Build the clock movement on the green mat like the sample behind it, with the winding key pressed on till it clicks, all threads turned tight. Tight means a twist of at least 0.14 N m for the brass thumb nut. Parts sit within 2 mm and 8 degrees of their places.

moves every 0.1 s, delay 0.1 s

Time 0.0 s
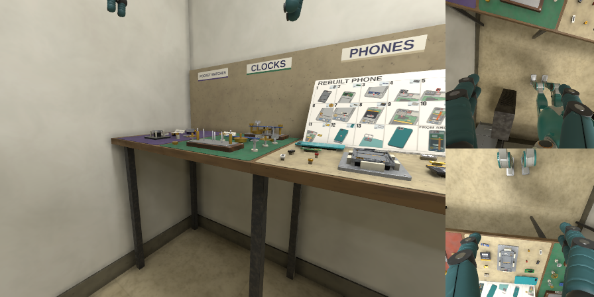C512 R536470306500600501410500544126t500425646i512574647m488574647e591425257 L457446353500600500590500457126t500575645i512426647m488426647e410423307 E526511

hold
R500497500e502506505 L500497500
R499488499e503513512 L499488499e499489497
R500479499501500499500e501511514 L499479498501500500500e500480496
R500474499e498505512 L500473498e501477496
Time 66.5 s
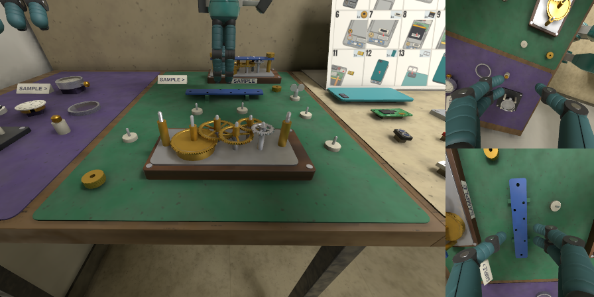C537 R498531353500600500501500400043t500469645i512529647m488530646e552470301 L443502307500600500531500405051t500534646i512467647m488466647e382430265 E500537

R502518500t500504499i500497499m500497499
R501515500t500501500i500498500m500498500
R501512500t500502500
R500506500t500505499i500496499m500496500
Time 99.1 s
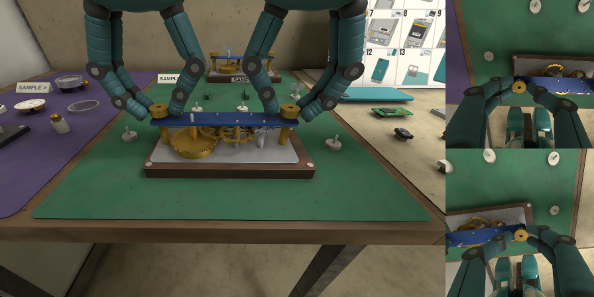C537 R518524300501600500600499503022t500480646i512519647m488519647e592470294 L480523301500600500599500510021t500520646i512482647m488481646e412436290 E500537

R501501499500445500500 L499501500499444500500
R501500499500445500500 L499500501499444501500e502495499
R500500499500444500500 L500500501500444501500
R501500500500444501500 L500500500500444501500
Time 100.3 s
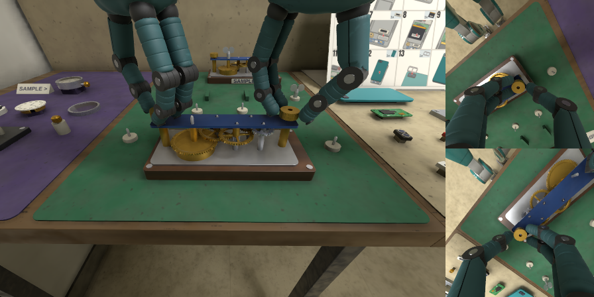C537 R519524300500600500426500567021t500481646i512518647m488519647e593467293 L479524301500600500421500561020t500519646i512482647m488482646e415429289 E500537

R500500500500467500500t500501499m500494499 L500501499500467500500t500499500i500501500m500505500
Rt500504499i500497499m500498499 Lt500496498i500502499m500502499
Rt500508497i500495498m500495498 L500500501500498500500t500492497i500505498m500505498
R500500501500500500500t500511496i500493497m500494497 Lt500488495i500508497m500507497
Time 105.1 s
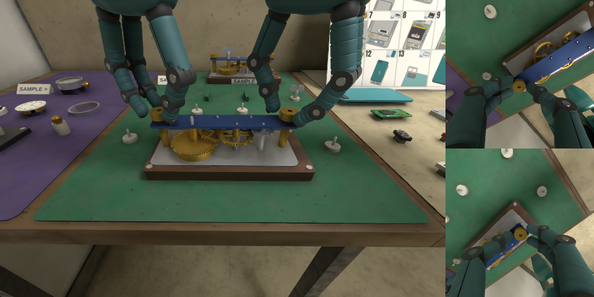C537 R518525300501600500577500436022t500480646i512519647m488519647e592472293 L480524300500600500581500441021t500520646i512482647m488482646e410439290 E500537

R500500499500444500500 L500499501500444500500
R500500499500444500500 L500499501500444500500e503495499
R500500499500444500500 L500500501500444501500
R500500499500444501500e501495499 L500500500500444501500
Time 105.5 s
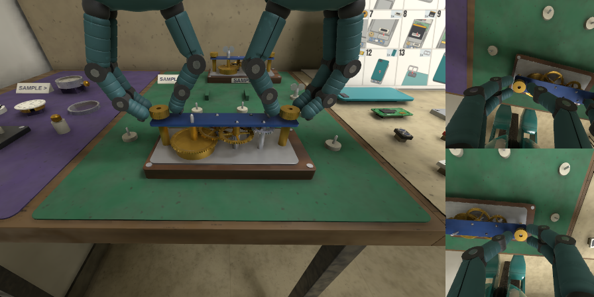C537 R518524300500600500599500513022t500480646i512519647m488519647e592470294 L480523301500600500598500520021t500520646i512482647m488481646e411436290 E500537

R500499500500444501500 L500499501500444500500
R501500500500444500500 L499500501500445500500
R501501499500445500500 L499502500499445501500e503494500
R501499500500445500500 L500500500500444501500
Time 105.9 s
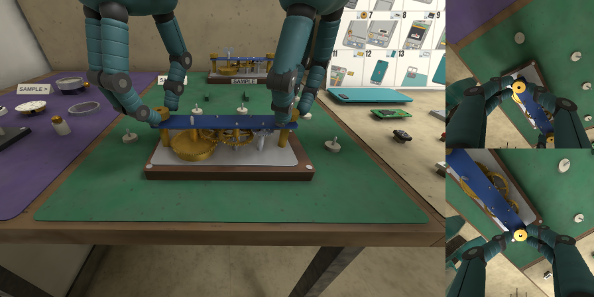C537 R518525300501600500548500588022t500480646i512519647m488519647e593469294 L479524301500600500543500590021t500520646i512482647m488481646e412434290 E500537

R501500500500444500500 L499500500500444501500
R501500500500444501500e501495499 L499499500500444500500e503493498
R501501500500444501500 L499500500499444500500
R501500500500444500500 L500500499499444501500
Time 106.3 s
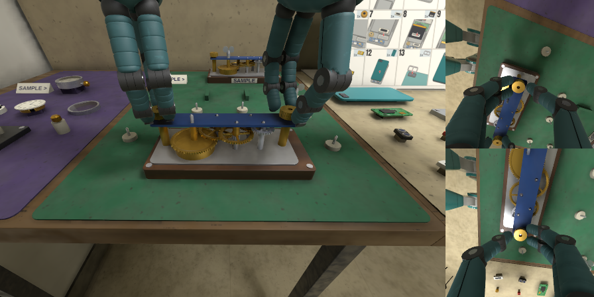C537 R519524300500600500469500595022t500480646i512519647m488519647e593468294 L479524301500600500462500593021t500520646i512482647m488481646e414431289 E500537

R500501500500444500500t500506499i500494499m500495499 L499502499499444501500t500495500i500505500m500503501e505494499
R500500501500444500500m500494499 L499501500500444501500t500494500m500504501
R500501501500448500500t500506500i500494500m500494500 L500501499500448501500t500494500i500505500m500505500
R500500501500467500500t500500499i500495500m500495500 L500500499500467500500i500501500m500506500
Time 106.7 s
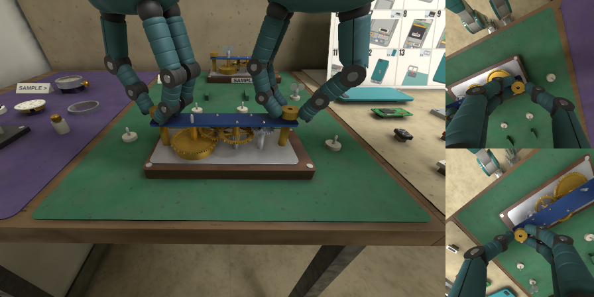C537 R519524300501600500409500541015t500483646i512515647m488515646e593467294 L479524301499600500406500535015t500516646i512485647m488483647e415428289 E500537

Rt500504498i500497498m500499499 L500500500t500495498i500503499m500504499
R500500500500498500500t500508496i500494497m500496498 L500500501500498500500t500491496i500505498m500505498
Rt500513495i500492496m500494497 Lt500491496i500507498m500506497
R500500500500504500500t500512496 L500500500500504500500
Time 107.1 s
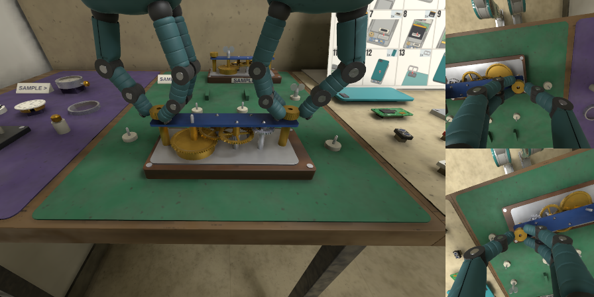C537 R519524300501600500403501523013t500484645i512514646m488514646e593467294 L479524301500600500401500516013t500515646i512485647m488485647e416427288 E500537

R500500500500523500500 L500500500500523500500t500491496i500507497m500506497e499500500
R499500499500543500500t500510496e500498500 L500500501501543499500i500506498
R499500499500553500500 L501500501501553499500
R499500500500556500500 L501500501500556499500
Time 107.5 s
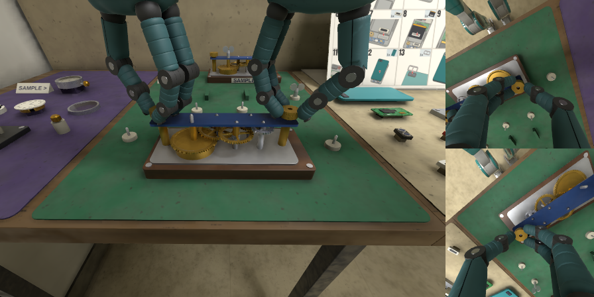C537 R519524300500600500421500561012t500485645i512514646m488514646e593467294 L479524301500600500417500555012t500515646i512486647m488485647e415428288 E500537

R499500500500556500500 L501500500500556500500
R499500500500556500500 L501499500500556500500i500507497m500506498e498505502
R499500500500556500500 L501500500500556499500t500492497i500506498
R499500500500556500500 L501500500500556499500
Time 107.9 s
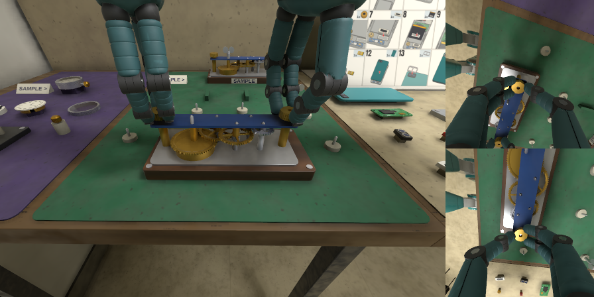C537 R519525299500600500491500600012t500484645i512514646m488514646e593468293 L479524301500600500485500599013t500515646i512486647m488485646e414432289 E500537

R499500501500556499500 L501500499500556499500e497504501
R499500501500556499500 L501499499501556499500t500491496
R499499501500556500500 L500499499501556500500t500492497
R499499501500556500500 L500500499500556500500t500490496
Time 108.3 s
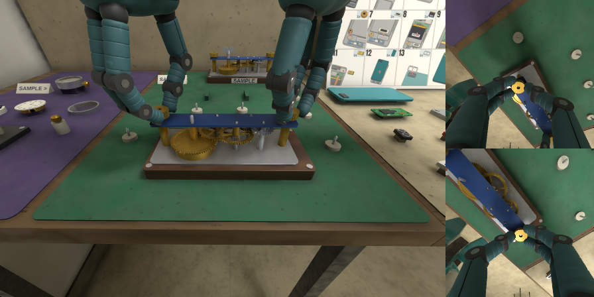C537 R518525300500600500567500574012t500484645i512514646m488514646e593470294 L480524301500600500562500578013t500515646i512486647m488485646e412434290 E500537

R499500501500556499500 L500500499500556500500t500489496i500507497m500507498e499504501
R500500501500556499500 L500499499500556499500t500488495i500508497
R500500501501556500500 L499499499500556499500
R500500501500556500500 L499500499500556499500e497504500
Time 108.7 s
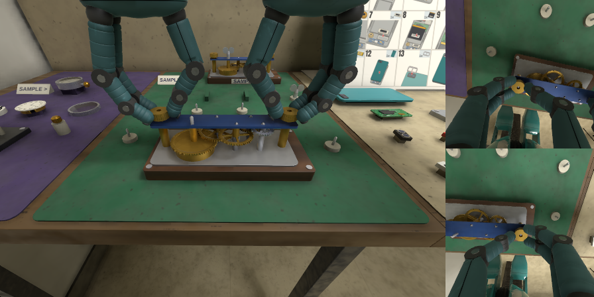C537 R518525300500600500600500500012t500485645i512514646m488514646e592471294 L480525301500600500600500507012t500515646i512486646m488485647e412437290 E500537

R500499501500556499500 L499500499500556500500i500507497
R500500501500556499500 L499499499501556500500
R501500501500556500500 L498499499500556499500e498504500
R501499501500556500500e501501500 L498499500500556499500
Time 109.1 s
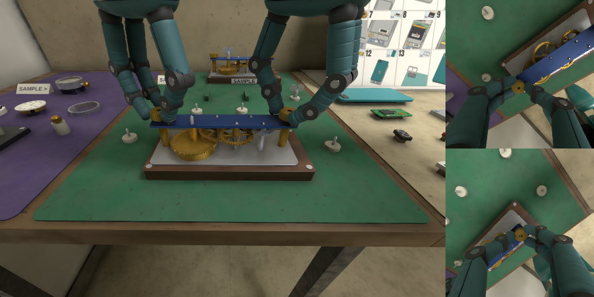C537 R518525300500600500568500427012t500485645i512514646m488514646e592473293 L480524300500600500572500431012t500515646i512486646m488485647e411439291 E500537

R501499500500556499500 L498499500500556500500
R501500500500556499500 L498499500501556500500
R501500500500556500500 L498500501501555499500e497502499
R501499500500556500500 L498499501500555499500
